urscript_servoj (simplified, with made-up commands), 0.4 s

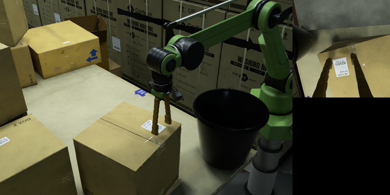R joints -42 36 93 0 90 -101, 693 569 1242, -1 0 -100, 60 80 0, 65. Torso joints 298. Camera 713 1433 1912, 3 -84 -54, -100 -3 -2
servoj([-0.7254, 0.6352, 1.6147, -0.0034, 1.5630, -1.7705])
rq_move(82)
set_torso([0.298])

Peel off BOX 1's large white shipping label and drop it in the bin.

servoj([-0.7195, 0.6192, 1.6349, -0.0035, 1.5641, -1.7765])
